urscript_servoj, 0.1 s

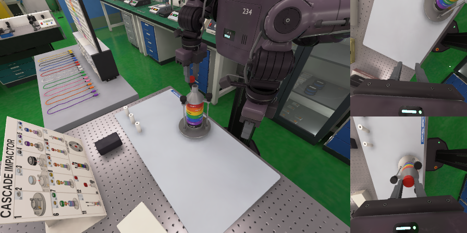R joints 127 14 -104 114 -71 30 98, 368 4 293, 1 0 -100, -100 -4 -1, 30. L joints 144 63 -136 124 -82 20 77, 390 300 263, 0 0 -100, -91 -41 0, 35. Torso joints 762. Base. Camera 728 465 652, -36 -62 -70, -82 56 -7
servoj([2.2157, 0.2529, -1.8125, 1.9912, -1.2420, 0.5286, 1.7082]) # right
rq_move(185) # right
servoj([2.5158, 1.1056, -2.3666, 2.1652, -1.4297, 0.3529, 1.3491]) # left
rq_move(174) # left
set_torso([0.762])
set_base([0.000, 0.000, 0.0000])

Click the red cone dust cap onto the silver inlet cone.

servoj([2.2050, 0.1980, -1.7925, 1.9591, -1.2376, 0.5285, 1.7153]) # right
rq_move(255) # right
servoj([2.5148, 1.1026, -2.3646, 2.1658, -1.4286, 0.3548, 1.3522]) # left
set_base([0.000, 0.000, 0.0001])
